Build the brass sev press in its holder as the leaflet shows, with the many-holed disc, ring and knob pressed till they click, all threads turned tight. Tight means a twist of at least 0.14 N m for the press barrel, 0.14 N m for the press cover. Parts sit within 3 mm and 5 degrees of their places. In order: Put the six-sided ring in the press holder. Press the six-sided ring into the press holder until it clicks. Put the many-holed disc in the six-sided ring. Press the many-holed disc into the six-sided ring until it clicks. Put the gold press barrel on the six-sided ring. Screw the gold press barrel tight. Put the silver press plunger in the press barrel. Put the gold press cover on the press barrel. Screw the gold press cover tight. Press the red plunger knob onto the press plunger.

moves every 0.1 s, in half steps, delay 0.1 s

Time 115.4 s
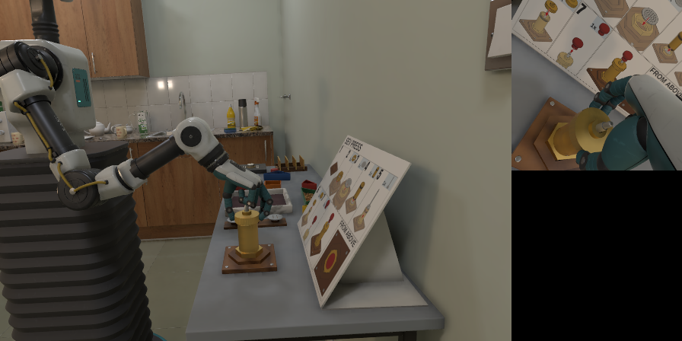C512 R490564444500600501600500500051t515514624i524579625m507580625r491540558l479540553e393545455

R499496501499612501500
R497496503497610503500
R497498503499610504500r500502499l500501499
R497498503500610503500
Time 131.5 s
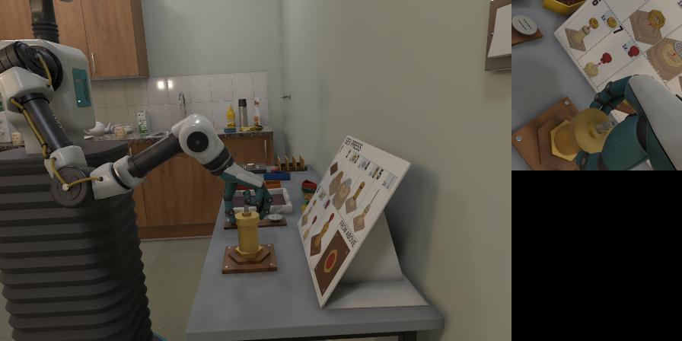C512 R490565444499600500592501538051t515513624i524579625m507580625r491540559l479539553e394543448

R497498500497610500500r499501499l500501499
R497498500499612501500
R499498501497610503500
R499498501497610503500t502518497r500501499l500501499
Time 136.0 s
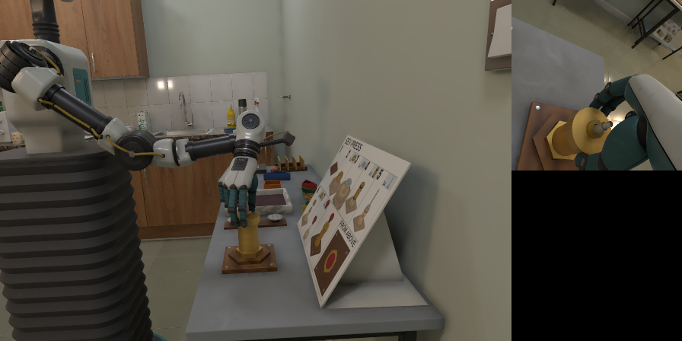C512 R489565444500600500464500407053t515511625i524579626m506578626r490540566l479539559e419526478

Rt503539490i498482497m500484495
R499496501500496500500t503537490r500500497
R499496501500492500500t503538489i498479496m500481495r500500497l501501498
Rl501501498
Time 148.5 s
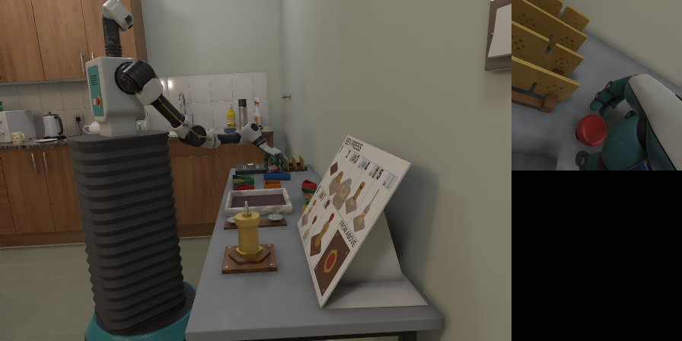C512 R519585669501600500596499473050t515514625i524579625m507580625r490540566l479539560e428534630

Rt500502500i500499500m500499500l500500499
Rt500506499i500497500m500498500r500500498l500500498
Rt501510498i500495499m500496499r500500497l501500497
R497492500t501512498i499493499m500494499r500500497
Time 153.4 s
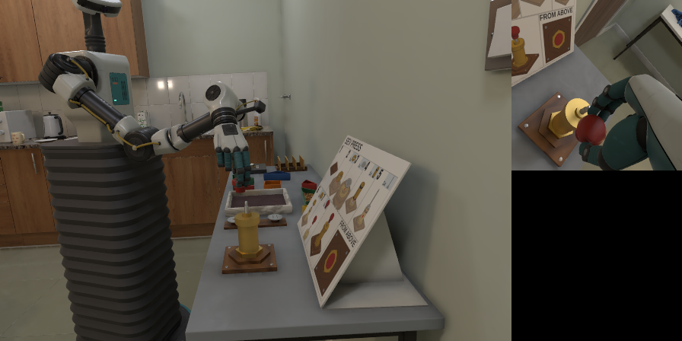C512 R486546457500600499526499404032t515524625i524571626m507571625r490542556l478542551e413527514

hold
hold
Rt500511497m499494498r500501499
hold
hold
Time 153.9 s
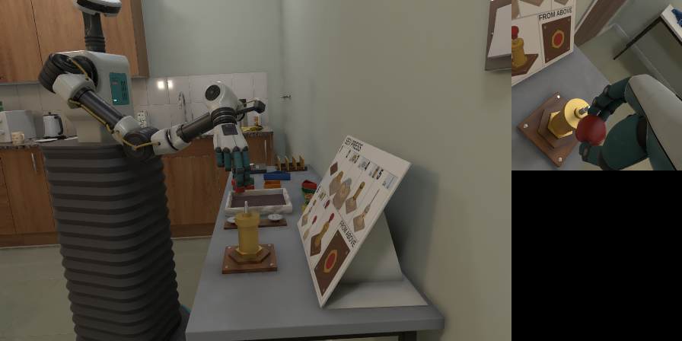C512 R486546456500600499526499404032t515524624i524571626m506571625r490542556l478542551e413527514

R505490477500502500500
R512486453
R515492442500502500500
R513504446501502499500
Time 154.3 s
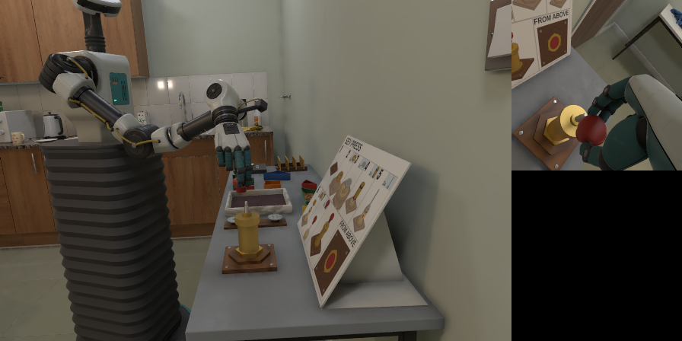C512 R488544451500600499525499403032t515523624i523571626m506571625r490543556l478542551e414524510

R508504469501502499500
R501498493
hold
hold
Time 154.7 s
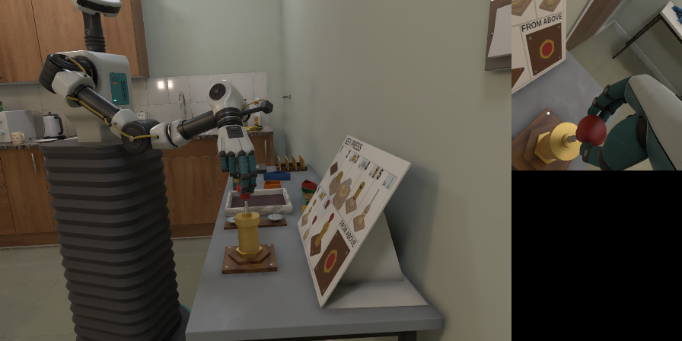C512 R490546443500600501524501403032t515523624i523571626m506571625r490543556l478542551e416520504

hold
hold
R499504504497500500500
R499512507
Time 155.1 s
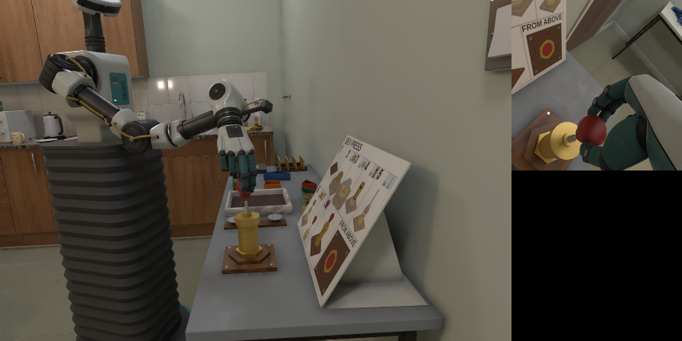C512 R490546444500600500524500403032t515523624i523571626m506571625r490543556l478542551e416520504

R499512507
R499504504
R497502503
R497504503
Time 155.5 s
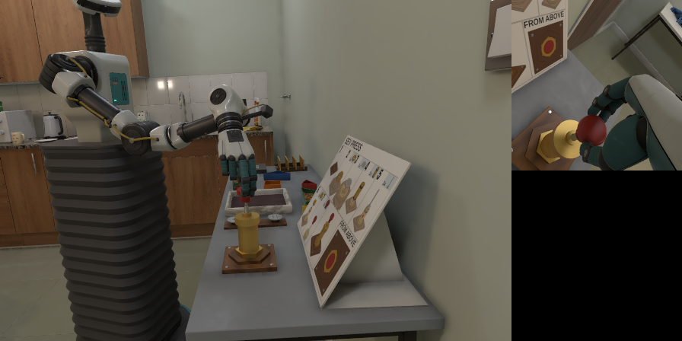C512 R490548444500600499524499403032t515523624i523571626m506571625r490543556l478542551e415522505

R499504501
R499504501
hold
hold
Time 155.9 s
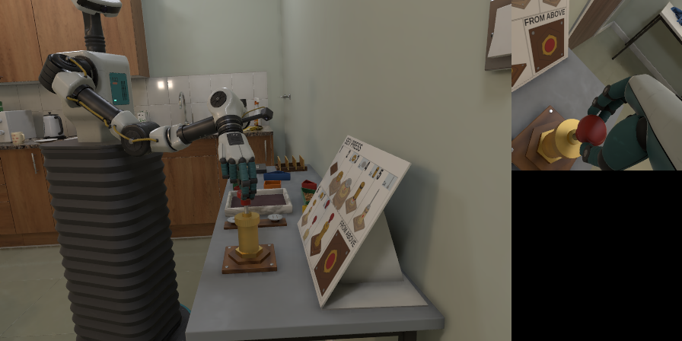C512 R490550444500600499524499403032t515523624i523571626m506571625r490543556l478542551e415522505

hold
R499500504t501520495i499490497m500491497r500500501
R499504504t503531490i498484495m500486494
R499506501t503533488i498483495m500484494
R499508501t504533488i498483495
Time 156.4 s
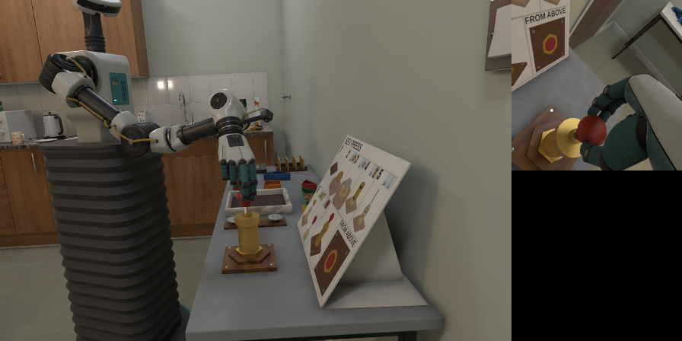C512 R490551444500600499524499403031t514524624i523570625m506570625r490543556l478542551e414522506

R497512503r500500499
R497516503
R499522501
R500526503
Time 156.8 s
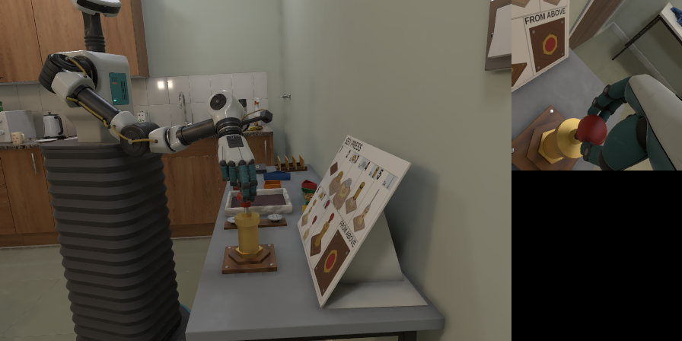C512 R490551444501600499524498403030t514524624i524570625m506570624r490543556l478542551e414522505

R497526503
R497522503
R497508503
R497492503
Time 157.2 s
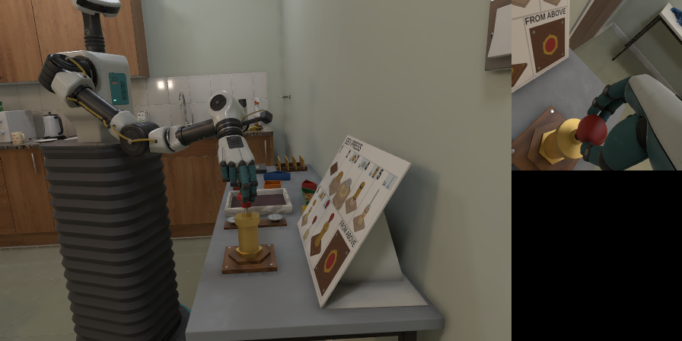C512 R490552444501600499524498403030t514524624i524570625m506570624r490543556l478542551e414522505

R499476501
R499462504
R497466506
hold
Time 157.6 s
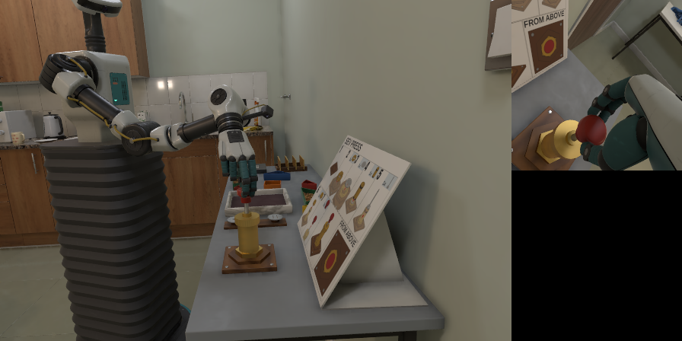C512 R490547444500600499524499403030t514524624i524569625m506570625r490543556l478542551e415522505

hold
hold
R499508501
R499522501
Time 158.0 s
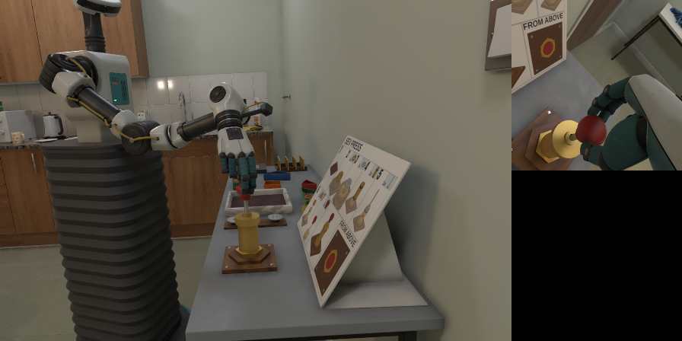C512 R490547444500600499524499403030t514524624i524569625m506570625r490543556l478542551e415521505

R499520501
R499508501
hold
hold
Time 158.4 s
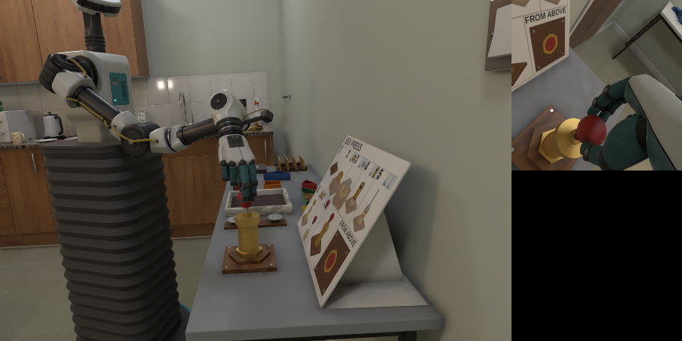C512 R490551444500600499524499403030t514524624i524569625m506570625r490543556l478542551e414522505

hold
Rt502518495i499491498m500492497
Rt500501500i500499500m500499500
Rt500498500i500502500m500502500
Rt500496500i500504500m500504500
Rt500490500i500511500m500511500r500499502l500499501
Rt501477500i500523500m500523500r500497503l500499504
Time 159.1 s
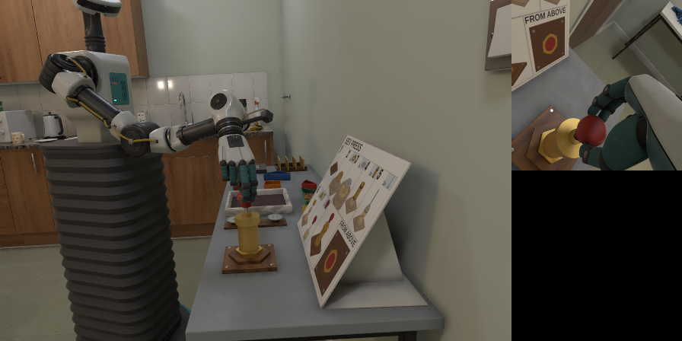C512 R490551444500600499524499403036t514521624i524572625m506572625r490543556l478542551e414522505

Rr500498506l500499503
Rm500512500r500499504l501499505
Rt500496500i500503500r500500503l500500503
Rr500500502l500500503
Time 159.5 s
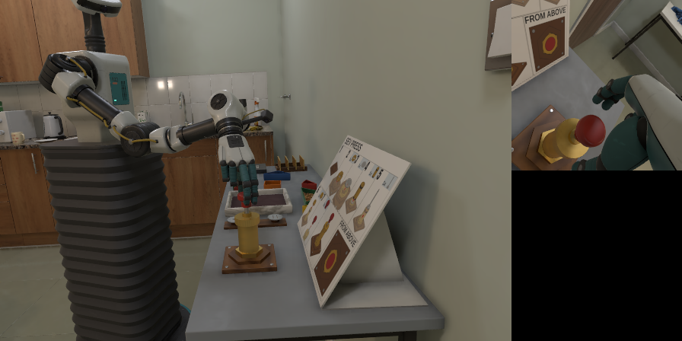C512 R490551444500600499524499403079t515500624i524594625m506594625r490540561l478540555e414522505

R499496504r500500502l500500502
Rr500500502
R497484503499500499500r500500502
R497462503496500496500r500500502l501500501
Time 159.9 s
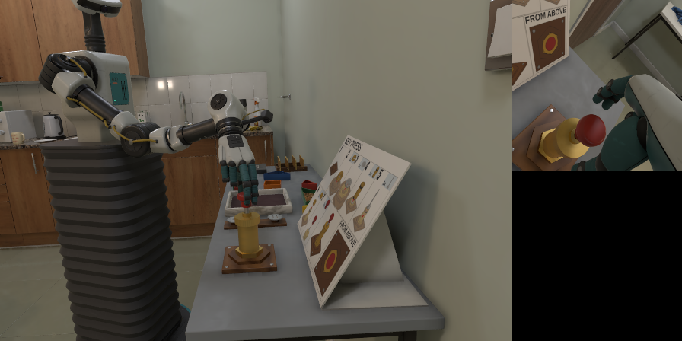C512 R490551444500600499524499403080t515499625i524594626m506594625r490540564l478540558e414522506

R489446509493500487500
R475442517487500476500l500499501
R462446525481500468500
R450456532478500462500
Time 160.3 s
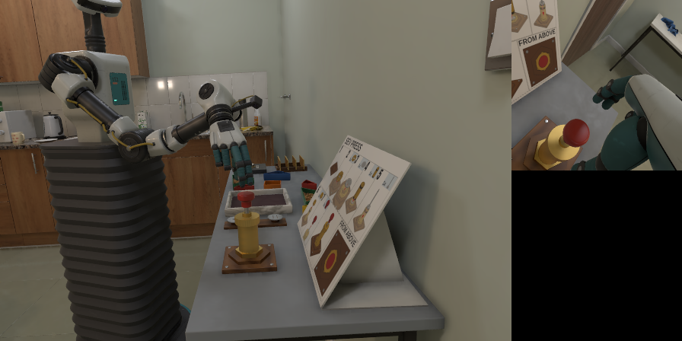C512 R487540446513599491523489403080t515499625i524594626m506594625r490540565l479539559e411527508

R434468542477500458500
R429482545475500459500
R437496539478500465500
R452504529484500473500
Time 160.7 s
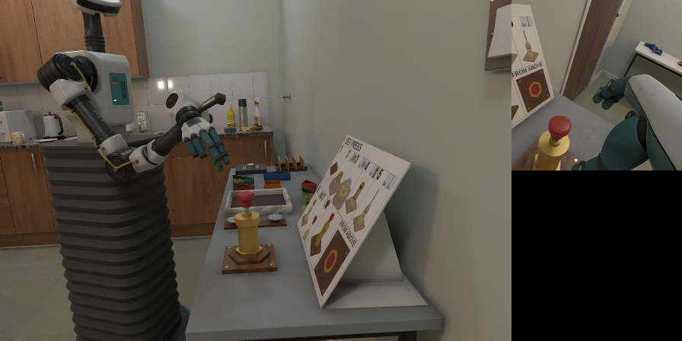C512 R474534453541588475517466407080t515499625i524594626m506594625r490540566l478539560e394543520

R476502516491500486500
hold
hold
hold
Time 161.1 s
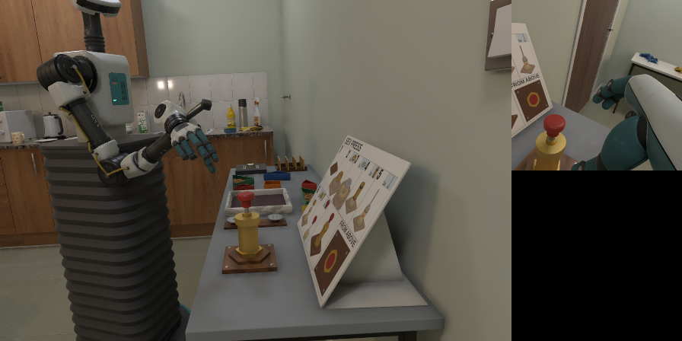C512 R470535456549582470513459410080t515499625i524594626m506594625r490540566l478539560e385548527

hold
hold
hold
hold
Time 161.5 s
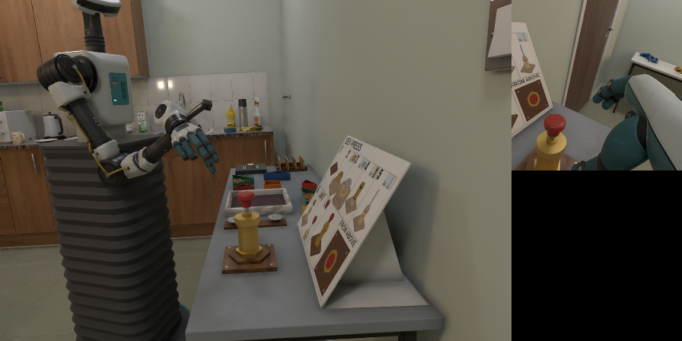C512 R470535456549582470513460410080t515499625i524594626m506594625r490540566l478539560e385548527

hold
hold
hold
hold
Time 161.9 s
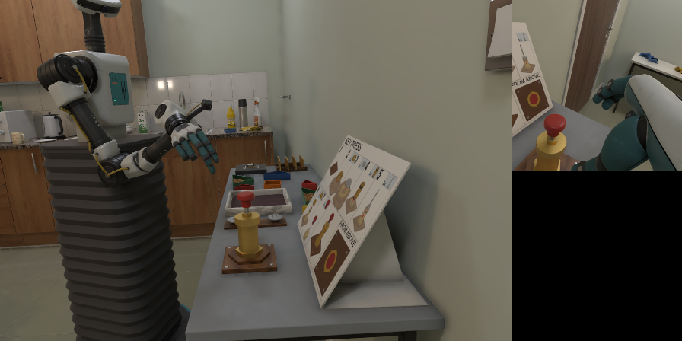C512 R470535456549582470513460410080t515499625i524594626m506594625r490540566l478539560e385548527

done
